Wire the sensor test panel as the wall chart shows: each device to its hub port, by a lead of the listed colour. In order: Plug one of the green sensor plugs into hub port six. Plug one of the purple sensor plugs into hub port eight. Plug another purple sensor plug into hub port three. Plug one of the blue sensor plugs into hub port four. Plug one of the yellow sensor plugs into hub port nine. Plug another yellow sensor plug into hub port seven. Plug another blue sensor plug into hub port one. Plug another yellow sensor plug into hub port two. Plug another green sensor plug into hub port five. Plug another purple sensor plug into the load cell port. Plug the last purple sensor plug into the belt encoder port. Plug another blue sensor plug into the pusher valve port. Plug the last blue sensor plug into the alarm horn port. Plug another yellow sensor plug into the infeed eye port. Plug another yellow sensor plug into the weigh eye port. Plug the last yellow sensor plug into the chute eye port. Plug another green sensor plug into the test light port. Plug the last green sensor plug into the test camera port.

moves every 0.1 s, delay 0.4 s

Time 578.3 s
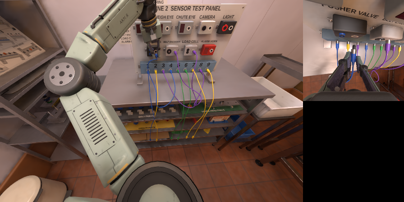C545 R509551399523594526596474509013e454538315 E510545

hold
hold
hold
R500500505
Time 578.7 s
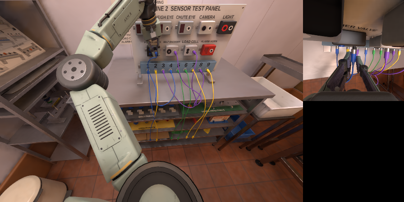C545 R509551403523594526596474509013e457538318 E510545

R500500509
R500500511
R500500513
hold
R500501509
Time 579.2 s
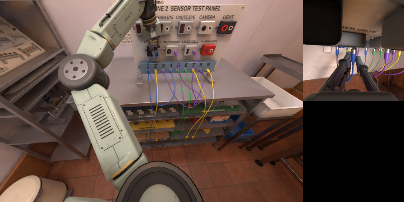C545 R509551404523594525596474510013e458538319 E510545

hold
hold
R500501503
R500501498
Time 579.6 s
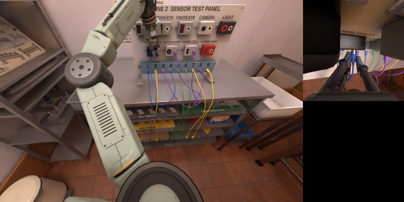C544 R509551405522594524596475510013e460538320 E510545

R500501497
hold
R500500498499500500500
hold
hold
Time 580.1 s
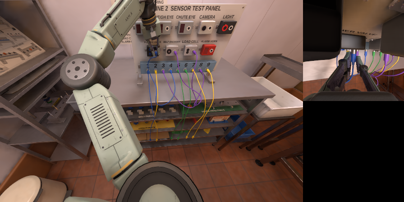C545 R509551404523594527596474509013e458538318 E510545

R500500501
R500500504
R500500507
R500501509
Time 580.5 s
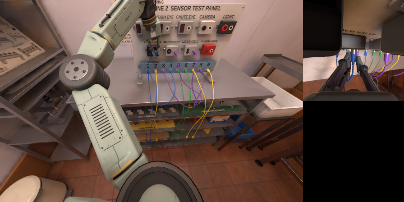C545 R509551404523594527596474509013e457538318 E510545

R500501509
hold
hold
R500501503
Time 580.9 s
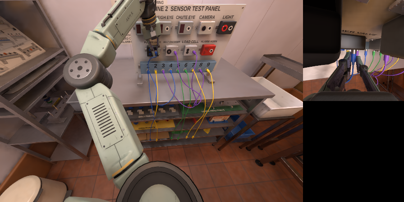C545 R509551405523594524596474510013e459538320 E510545

R500502498e490498492
R500501497
hold
hold
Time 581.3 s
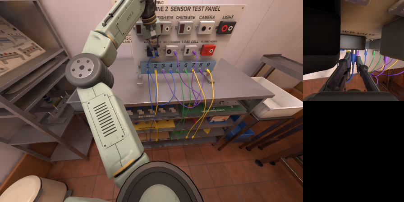C544 R509551405523594524596475510013e460538321 E510545

R500500499
R500500500499500500516
hold
hold
hold
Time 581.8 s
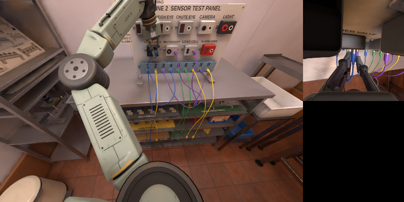C545 R509551404523594527596474509013e458538318 E510545

hold
hold
R500499499
R498490492
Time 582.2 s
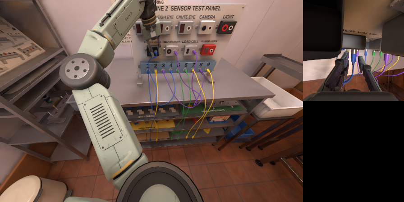C545 R509551404523594526596474510029e458538318 E510545

R496480484
R495474473
R495476469
R497485478500500500500e491491486
R499495492
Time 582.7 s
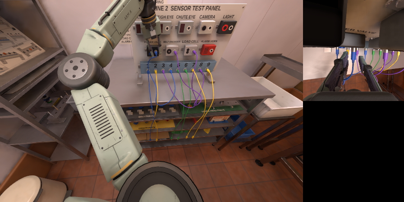C545 R508547401523594526596474510029e457536316 E510545

hold
hold
R499501489500503502511
R500502475500507504500
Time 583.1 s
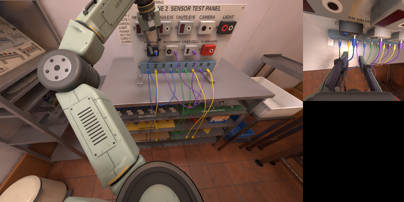C545 R507540393523594527596474510029e454533312 E510545

R500506458500513506500e479502481
R501511447500518508500e476504478
R502518442500522509500e475509478
R504525443499523510500e477514482
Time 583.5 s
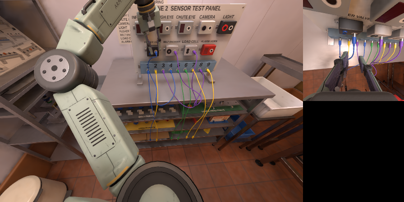C545 R507541389522594526597476507030e453533311 E510545

R505532447498524510500e480517488
R505538451498525509500e481522492
R505544457497526508500e484526497
R506549461497528508500e485521493
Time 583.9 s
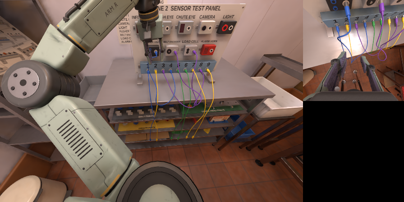C545 R508548366516596521597489477040e441536300 E510545

R506553467497528507500e487517491
R506556471496528507500e489517494
R505559477496529506500e491515495
R504560482497529505500e493519499
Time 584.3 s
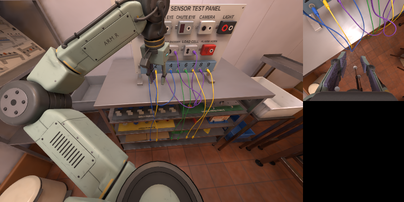C545 R509563349511598516586499449040e435543298 E510545

R502560487498528505500e494528505
R501559491498527505500e496534510
R501562494498528506500e498533511
R500560497500527506500e501530510
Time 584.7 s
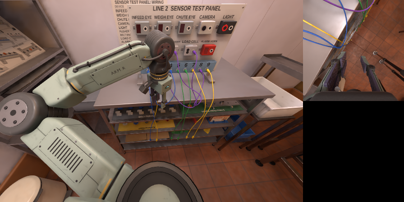C545 R512587338506599508558503419040e430550295 E510545

R499562500501527507500e503529511
R498560503502525508500e504524511
R497560504503524510500e507518513
R498561505505524511500e510515516
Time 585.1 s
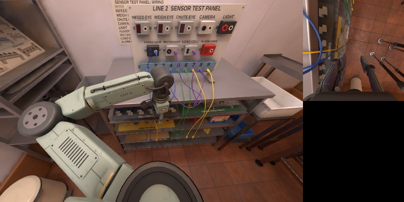C545 R512612335500600504521504402040e429562298 E510545

R498560506506522513500
R499561507508520515500
R499561508509518517500
R500560508510517518500
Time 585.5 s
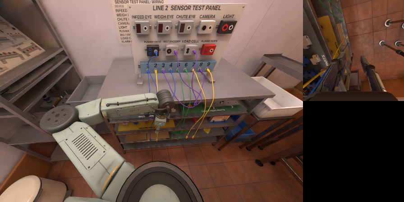C545 R511637336490599508484507401040e431572303 E510545

R501559507511515520500
R502559506512513521500
R504561506513511522500
R504560506514510523500
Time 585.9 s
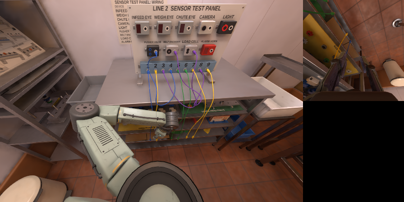C545 R511667339471592526452509413040e443582318 E510545

R505556505515508522500
R506550504514506520500
R505538503511504515500
R503525502507502510500
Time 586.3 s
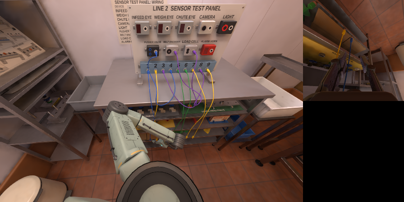C545 R512688341453577544437506422040e461593330 E510545

R502513501504501505500
R501507500502501503500
R501502501
R500501501
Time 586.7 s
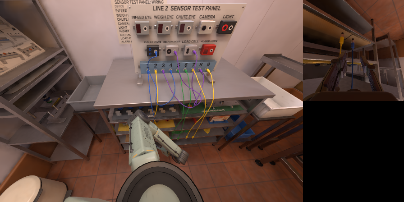C545 R514707342441554559430501429040e485614333 E510545

hold
R500500500
hold
hold
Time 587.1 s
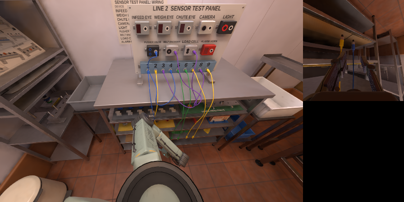C545 R514710342439550562429500430040e490618332 E510545

R497504503500499500488
R493508507
R488513512500500499500
R484517516500500499500
R483517517
R484515516e488504495
R486512514500500499500e485505493
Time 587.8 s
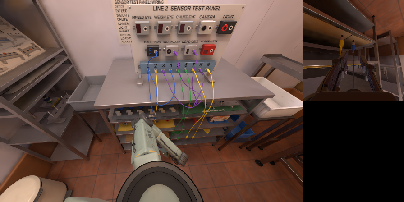C545 R513711344438550561430500429033e490619332 E510545

R487511512e485506493
R491508509e491504495
R494506506e494503497
R497502503
